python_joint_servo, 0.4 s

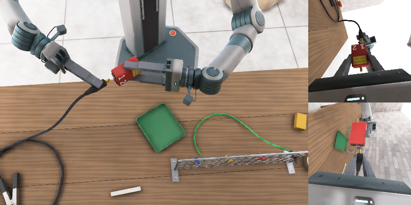R joints 108 139 -99 136 125 -35 -127, 349 -503 213, 90 35 -25, 28 -1 96, 23. L joints 62 -15 -68 70 133 -63 17, 361 -396 194, -72 -69 -3, -3 0 100, 60. Torso joints 598. Camera 742 -584 922, -31 23 -92, 61 79 -1
right.servo_j([1.876, 2.421, -1.727, 2.378, 2.188, -0.609, -2.214])
right.gripper.move(0.023)
left.servo_j([1.077, -0.268, -1.183, 1.222, 2.321, -1.101, 0.293])
left.gripper.move(0.060)
torso.move(0.598)

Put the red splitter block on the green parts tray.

right.servo_j([1.795, 2.397, -1.705, 2.369, 2.154, -0.572, -2.120])
right.gripper.move(0.013)
left.servo_j([1.105, -0.256, -1.185, 1.217, 2.293, -1.128, 0.248])
left.gripper.move(0.050)
